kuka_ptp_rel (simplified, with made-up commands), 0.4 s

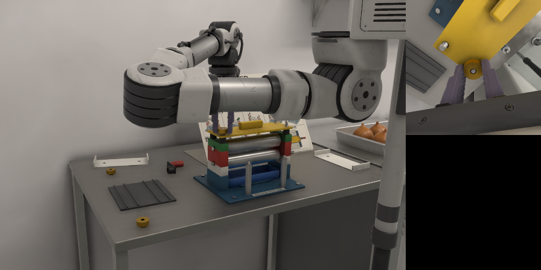R joints -41 90 70 139 -105 -103 162, 510 -138 174, -1 0 -100, -99 -15 1, 25. Torso joints 687. Base. Camera 266 776 400, 30 -92 -25, -95 -31 0

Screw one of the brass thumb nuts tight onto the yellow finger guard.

PTP_REL {A1 -0.15, A2 0.13, A3 0.06, A4 0.05, A5 0.04, A6 0.27, A7 -2.06}
GRIP(37.0)
